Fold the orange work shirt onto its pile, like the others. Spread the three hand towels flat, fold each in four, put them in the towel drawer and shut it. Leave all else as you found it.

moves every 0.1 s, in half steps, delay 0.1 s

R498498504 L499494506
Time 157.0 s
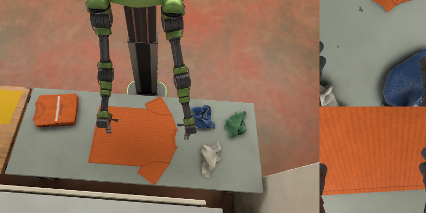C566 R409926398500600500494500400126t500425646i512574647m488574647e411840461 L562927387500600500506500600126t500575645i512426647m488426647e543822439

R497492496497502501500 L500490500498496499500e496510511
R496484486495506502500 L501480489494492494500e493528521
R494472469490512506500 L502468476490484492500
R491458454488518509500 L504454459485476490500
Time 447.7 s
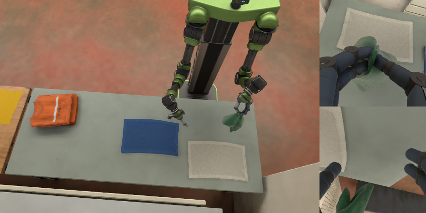C566 R555901399550586496475519595089t500446645i512552647m488552646e554882494 L645851391494574433401490498000t500507642i512492644m488490645e671881479

hold
hold
hold
hold
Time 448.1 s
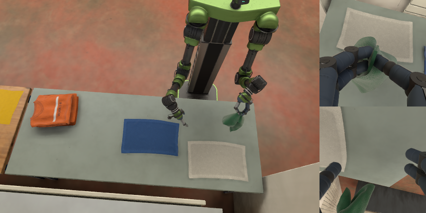C566 R555901399550586496475519595089t500446645i512552647m488552646e554882494 L645851391494574433401490498000t500507642i512492644m488490645e671881479

hold
hold
hold
hold
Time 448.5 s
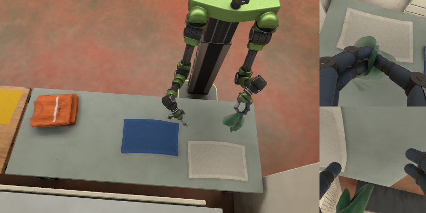C566 R555901399550586496475519595089t500446645i512552647m488552646e554882494 L645851391494574433401490498000t500507642i512492644m488490645e671881479

hold
hold
hold
hold
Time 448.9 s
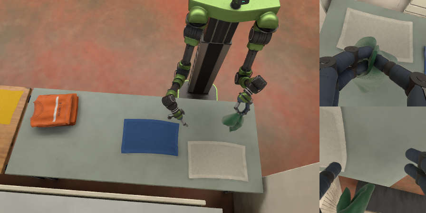C566 R555901399550586496475519595089t500446645i512552647m488552646e554882494 L645851391494574433401490498000t500507642i512492644m488490645e671881479

hold
hold
hold
hold
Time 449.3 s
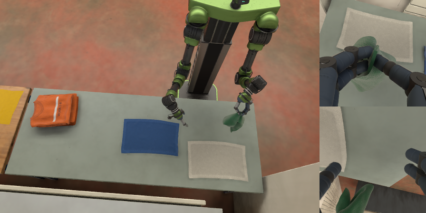C566 R555901399550586496475519595089t500446645i512552647m488552646e554882494 L645851391494574433401490498000t500507642i512492644m488490645e671881479

hold
hold
hold
hold
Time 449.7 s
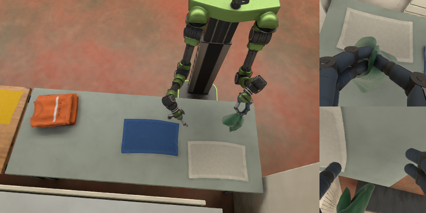C566 R555901399550586496475519595089t500446645i512552647m488552646e554882494 L645851391494574433401490498000t500507642i512492644m488490645e671881479

hold
hold
hold
hold
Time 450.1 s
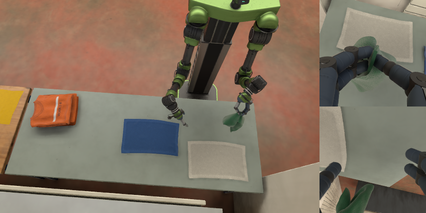C566 R555901399550586496475519595089t500446645i512552647m488552646e554882494 L645851391494574433401490498000t500507642i512492644m488490645e671881479

hold
hold
hold
hold
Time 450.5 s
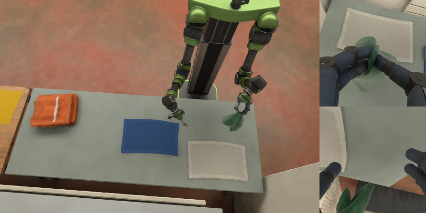C566 R555901399550586496475519595089t500446645i512552647m488552646e554882494 L645851391494574433401490498000t500507642i512492644m488490645e671881479

hold
hold
hold
hold
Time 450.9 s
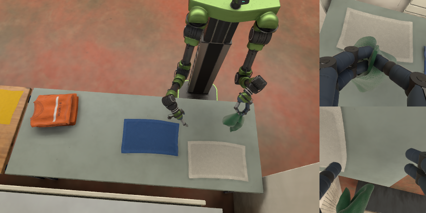C566 R555901399550586496475519595089t500446645i512552647m488552646e554882494 L645851391494574433401490498000t500507642i512492644m488490645e671881479

hold
hold
R491500504501502498500 L486500504498502499500
R479502505502502496500 L468500505
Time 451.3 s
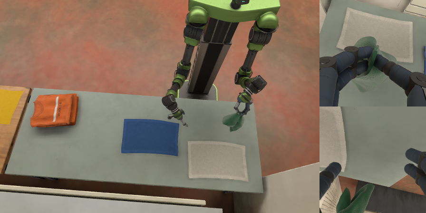C566 R555901399550586496475519595089t500446645i512552647m488552646e554882494 L644851391494574433400490498000t500507642i512492644m488490645e671881479

R464504503501504494500 L443500505500504500500
R451506503502504492500 L421500507500506500500
R443506503503504490500 L409502507500508500500
R443506503503504490500 L407502508500508500500
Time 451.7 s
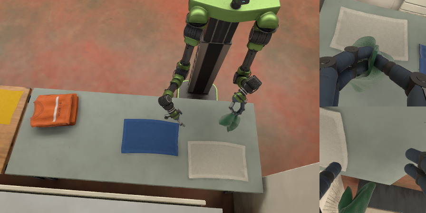C566 R547902399554584496479519596089t500446645i512552647m488552646e551882493 L632852392492574433400491501000t500507642i512492644m488490645e667881479

R445504504501504489500 L409502507500508500500
R445506504501504489500 L409500507499508502500
R445506504503504490500 L411500508499508502500
R445506504503504490500 L411502508499508502500
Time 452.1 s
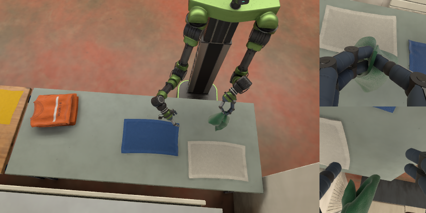C566 R537903399560580496482519597089t500446645i512552647m488552646e546880490 L615852393489574434401491506000t500507642i512492644m488490645e660880478

R445506504503504490500 L411502508500508500500
R445504504503504490500 L409502507500508500500
R445506504503504490500 L409502507500506500500
R445506504503504490500 L409500507499506502500
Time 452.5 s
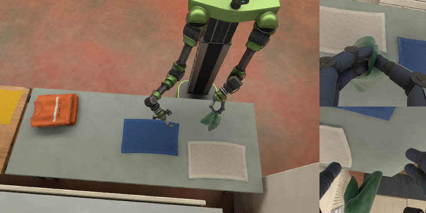C566 R527905400565576496486518597089t500446645i512552647m488552646e540877488 L598853394487575435401491510000t500507642i512492644m488490645e653878477

R447506505503504490500 L411500508499508502500
R445504504503504490500 L411500508499508502500
R447504505503504490500 L411502508500508500500
R445506504502506492500 L411502508500508500500
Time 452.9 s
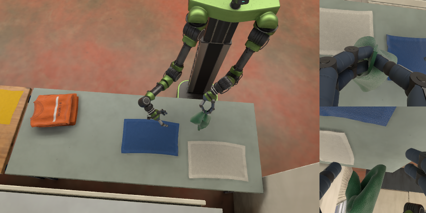C566 R517906400570572496489517598089t500446645i512552647m488552646e533874485 L582853395484574435401491514000t500507642i512492644m488490645e646875476

R445506504502506492500 L411502508499508502500
R445506504503504490500 L411500508499508502500
R447504505503504490500 L411500508499508502500
R448504503503504490500 L411500508499508502500
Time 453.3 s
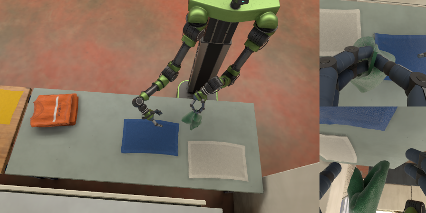C566 R507907401574567495493515599089t500446645i512552647m488552646e526869482 L565854396481574436402491519000t500507642i512492644m488490645e638871475

R447504505503504490500 L411502508499508502500
R448504503503504490500 L414502508
R455504503502504492500 L427500508500506500500
R467502502 L446500507
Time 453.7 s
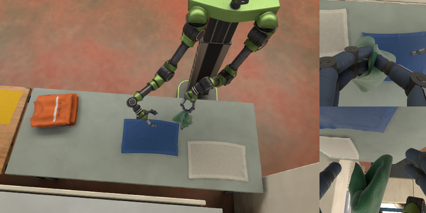C566 R497908401578562494497514599089t500446645i512552647m488552646e517862479 L549855397478574437403491522000t500507642i512493644m488490645e631867474

R482500504499502497500 L470498504
L489498503499502502500
L501496503
hold
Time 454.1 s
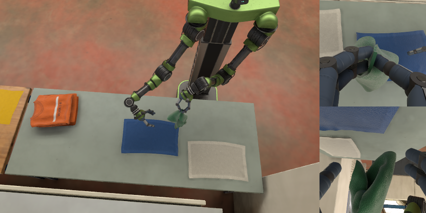C566 R494909401579561493498514599089t500446645i512552647m488552646e515860478 L545855397477574437403491524000t500507642i512493644m488491645e629865474

hold
hold
hold
R504496502
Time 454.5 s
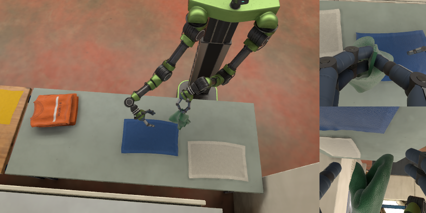C566 R494909401579561493498514599089t500446645i512552647m488552646e515860478 L545855397477574437403491524000t500507642i512493644m488490645e629865473

L505498503
R505496503
hold
hold
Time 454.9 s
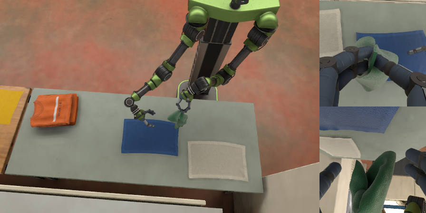C566 R495909401579561493498514599089t500446645i512552647m488552646e515861478 L545855397477574437403491524000t500507642i512493644m488490645e629866474

hold
hold
hold
hold
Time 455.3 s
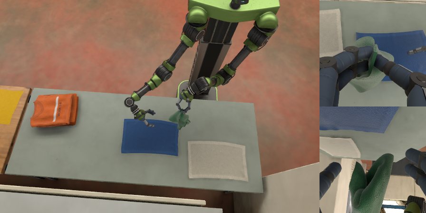C566 R495909401579561493498514599089t500446645i512552647m488552646e515861478 L545855397477574437403491524000t500507642i512493644m488490645e629866474

hold
hold
hold
hold
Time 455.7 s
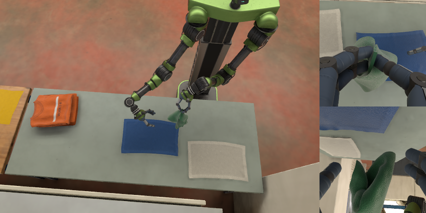C566 R495909401579561493498514599089t500446645i512552647m488552646e515861478 L545855397477574437403491524000t500507642i512493644m488490645e629866474

hold
hold
hold
hold
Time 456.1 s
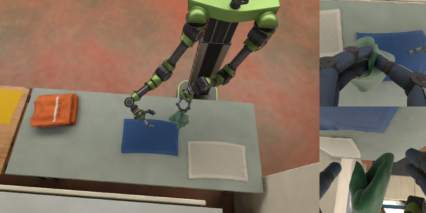C566 R495909401579561493498514599089t500446645i512552647m488552646e515861478 L545855397477574437403491524000t500507642i512493644m488490645e629866474

hold
hold
hold
hold
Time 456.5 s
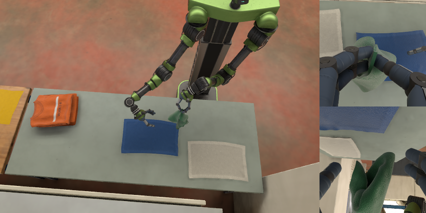C566 R495909401579561493498514599089t500446645i512552647m488552646e515861478 L545855397477574437403491524000t500507642i512493644m488490645e629866474

hold
hold
hold
hold
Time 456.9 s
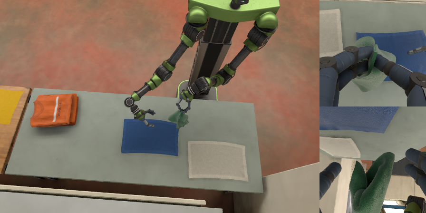C566 R495909401579561493498514599089t500446645i512552647m488552646e515861478 L545855397477574437403491524000t500507642i512493644m488490645e629866474

hold
hold
hold
hold
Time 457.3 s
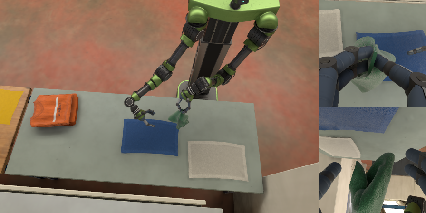C566 R495909401579561493498514599089t500446645i512552647m488552646e515861478 L545855397477574437403491524000t500507642i512493644m488490645e629866474

hold
hold
hold
hold
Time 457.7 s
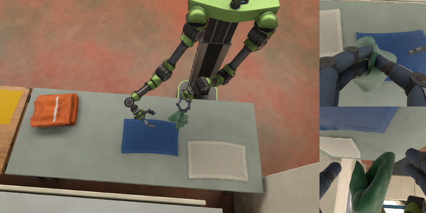C566 R495909401579561493498514599089t500446645i512552647m488552646e515861478 L545855397477574437403491524000t500507642i512493644m488490645e629866474

hold
hold
hold
hold
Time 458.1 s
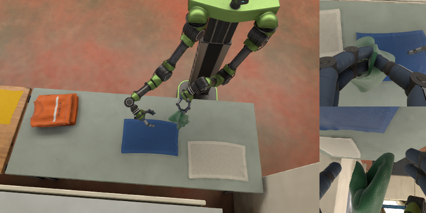C566 R495909401579561493498514599089t500446645i512552647m488552646e515861478 L545855397477574437403491524000t500507642i512493644m488490645e629866474

hold
hold
hold
hold
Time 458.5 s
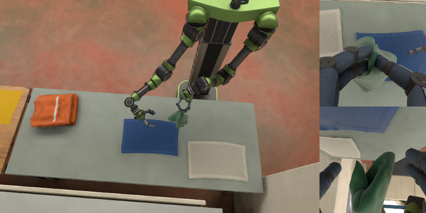C566 R495909401579561493498514599089t500446645i512552647m488552646e515861478 L545855397477574437403491524000t500507642i512493644m488490645e629866474

hold
hold
hold
hold
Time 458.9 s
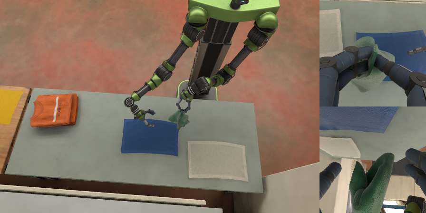C566 R495909401579561493498514599089t500446645i512552647m488552646e515861478 L545855397477574437403491524000t500507642i512493644m488490645e629866474

hold
hold
hold
hold
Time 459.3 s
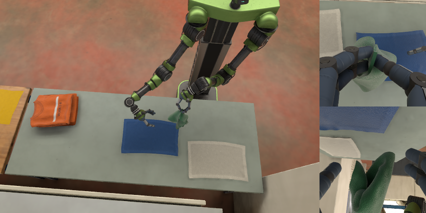C566 R495909401579561493498514599089t500446645i512552647m488552646e515861478 L545855397477574437403491524000t500507642i512493644m488490645e629866474

hold
R506498501 L503496504500504500500
R511498501503498499500t500501500i500499500m500499500 L503496506500510500500
R515498501t500505500i500497500m500496500 L506496510500518500500
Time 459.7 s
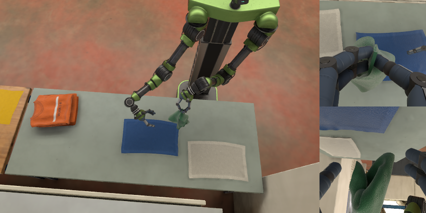C566 R495909401579561493497514599089t500446645i512552647m488552646e515861478 L545855398476574437404491526000t500507642i512493644m488490645e629866473

R518496501504498497500t500503500m500497500 L507496513500522500500
R520496502504498497500t500507500i500494500m500494500 L506494515500526500500
R520496502504498497500t500501500i500498500m500498500 L506494515500526500500
R520498502502496496500t500504500i500497500m500496500 L504496514500526500500
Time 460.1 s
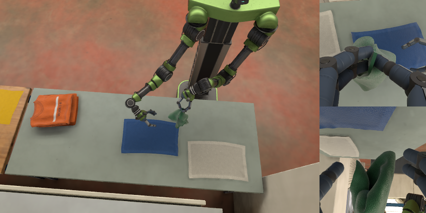C566 R498909401580560496496511599079t500452645i512548647m488548646e517861478 L545854400467574442409491540000t500507642i512493643m488491645e631866472

R521498500502496496500t500501500i500499500m500499500 L504496514500526500500
R521498500t500501500 L504496514500528500500
R521498500504498497500m500499500 L506494515500528500500
R520498502504498497500t500501500i500498500 L506496515502528501500
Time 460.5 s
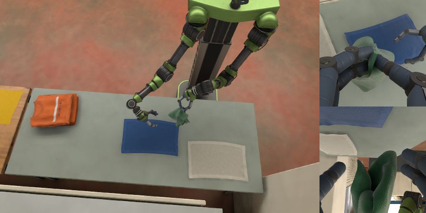C566 R501909400581559498495510599077t500453645i512547647m488547646e518862477 L546854402458574448417491555000t500507642i512493643m488491645e633866470

R520496502504498497500t500502500i500497500m500498500 L506494515502526501500
R520496502504498497500t500505500i500496500m500496500 L505496512500526500500
R521498500504496497500t500503500m500497500 L505494512500526500500
R521498500504496497500t500505500i500496500m500496500 L504496514500526500500
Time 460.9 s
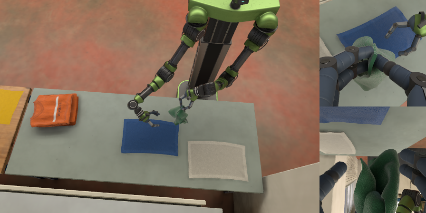C566 R504909400582557501493508599071t500456645i512544647m488544646e519862477 L546853404450574456427491567000t500507642i512493643m488491645e634865468

R521498500502496496500t500511499i500491500m500491500 L504496514500526500500
R519496499502498496500t500503500i500498500m500498500 L506496515500528500500
R520496502504498497500t500507500i500494500m500494500 L506494515500528500500
R520498502504498497500t500496500i500501500m500501500 L506494515500526500500
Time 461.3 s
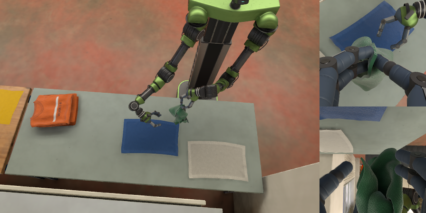C566 R507909400583556504491506599060t500462645i512539647m488539646e520862476 L546853407443574465439491579000t500507642i512493643m488491645e634864465

R520498502504498497500t500498500i500499500m500500501 L505494512500526500500
R521498500502498496500i500501500m500501500 L505496512502526501500
R521498500502498496500i500499500m500499500 L504496514502526501500
R518498501504498497500m500499500 L503496511500522500500
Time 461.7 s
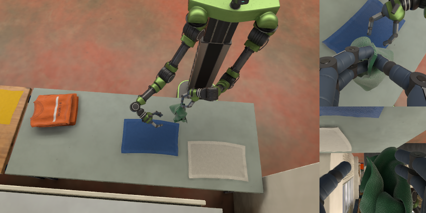C566 R511909400584554506490504599061t500461645i512538647m488539647e521863475 L546852409438574474452490587000t500507642i512493643m488491645e634862462

R513498500 L504496509500518500500
R508498502501498498500
hold
hold
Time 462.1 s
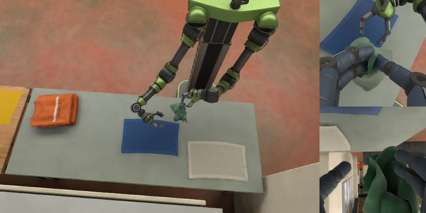C566 R512909399585553508489503599060t500461645i512538647m488538647e522863475 L546852410437574479459490591000t500507642i512493643m488491644e634861461

hold
hold
hold
hold
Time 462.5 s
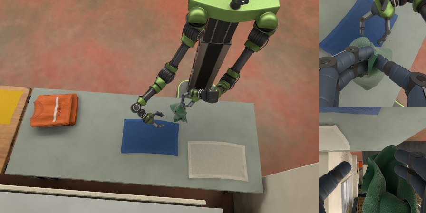C566 R512909400585553508489503599060t500461645i512538647m488538647e521863475 L546852410437575479459490591000t500507642i512493643m488491644e634861461

hold
hold
hold
hold
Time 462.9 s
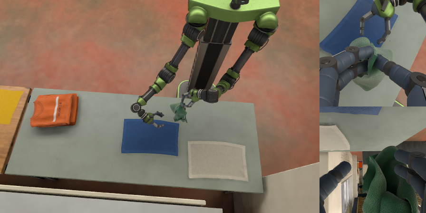C566 R512909399585553508489503599060t500461645i512538647m488538647e521863475 L546852410437575479459490591000t500507642i512493643m488491644e634861461

hold
hold
hold
hold
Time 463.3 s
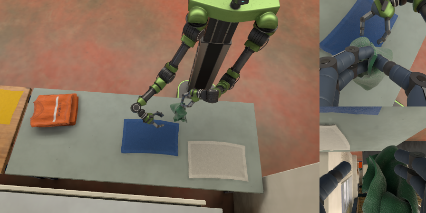C566 R512909399585553508489503599060t500461645i512538647m488538647e521863475 L546852410437575479459490591000t500507642i512493643m488491644e634861461

hold
hold
hold
hold
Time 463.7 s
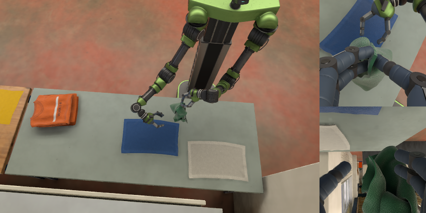C566 R512909399585553508489503599060t500461645i512538647m488538647e521863475 L546852410437575479459490591000t500507642i512493643m488491644e634861461

hold
hold
hold
hold
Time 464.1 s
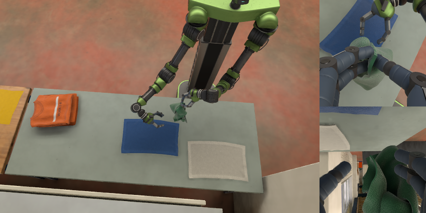C566 R512909399585553508489503599060t500461645i512538647m488538647e521863475 L546852410437575479459490591000t500507642i512493643m488491644e634861461

hold
hold
hold
hold
